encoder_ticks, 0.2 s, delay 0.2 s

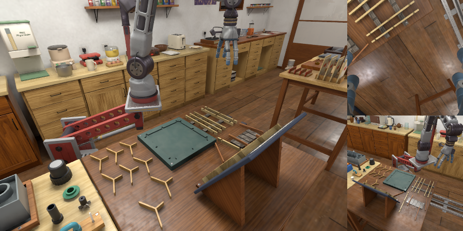R joints 22 8 104 0 68 -112, 728 -175 1107, 0 0 -100, 0 100 0, 126, tips 18 -74 147, 18 74 147, -18 74 147, -18 -74 147. Torso joints 368. Base. Camera 355 -1079 1335, 10 86 -50, 99 -13 -2
2299,2143,3227,2047,2822,774,126,18,-74,147,18,74,147,-18,74,147,-18,-74,147,368,0,0,2048

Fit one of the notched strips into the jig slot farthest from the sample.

2301,2146,3234,2048,2812,788,126,18,-71,147,18,72,147,-18,72,147,-18,-72,147,368,0,0,2048
